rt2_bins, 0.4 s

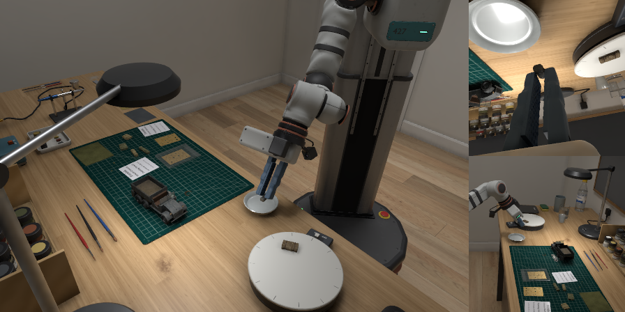R 533 -355 825, 51 -31 -81, 52 86 0, 10. Camera 1108 -378 1296, -83 -7 -55, -9 100 1

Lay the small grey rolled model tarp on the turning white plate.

0 185 170 127 128 128 182 236
